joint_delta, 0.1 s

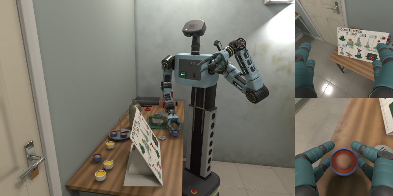R joints -26 25 -41 113 13 -23 75, 283 20 52, 49 65 -57, 80 -60 -1, 27, tips 19 -24 130, 19 20 129, -19 32 131, -19 -32 131. L joints 14 57 43 142 86 -95 98, 395 302 547, 81 -31 -50, -44 -89 -16, 112, tips 19 66 131, 19 -66 131, -19 -66 131, -19 66 131. Torso joints 783. Base. Camera 1340 841 684, -66 -70 -28, -72 69 -1

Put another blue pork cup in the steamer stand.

R511549527581541443515499t500500500i500500500m500488498r500512498 L500501499500500501501500 B500500500
